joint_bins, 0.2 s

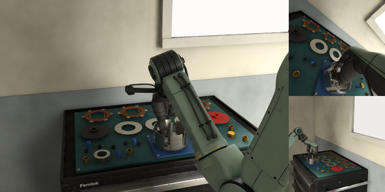R joints -11 8 124 -24 -101 23, 557 25 61, -4 -7 -100, 91 -41 -1, 3, tips 19 40 148, 21 71 151, 8 53 82, -13 49 73. Torso joints 747. Base. Camera -142 362 476, 87 -34 -37, -37 -93 0

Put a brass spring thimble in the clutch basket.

128 124 124 128 135 131 0 128 128 128 128 128 128 128 128 128 128 128 128 128 128 128 128
